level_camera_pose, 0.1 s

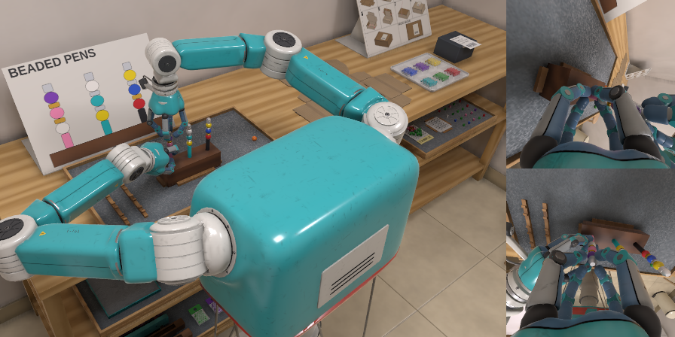R -174 752 1014, 1 100 0, 100 -1 2, 21, tips 0 -17 123, 17 0 123, 0 17 123, -17 0 123. L -180 828 1011, 30 53 79, -54 -59 60, 8, tips 0 9 123, 8 0 122, 0 -13 122, -18 0 123. Base. Camera 930, 4 65 76, 100 -6 0
R456688504501600500600499502021t500500500i500500500m500500500r500500500 L455707503530553579446441560008t500500500i500500500m500500500r500500500 B500500500

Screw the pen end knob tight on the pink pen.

R456688503501600500600499502021r500500499 L455707503531552579446441560000t500492495i495501497m503504499r513499493
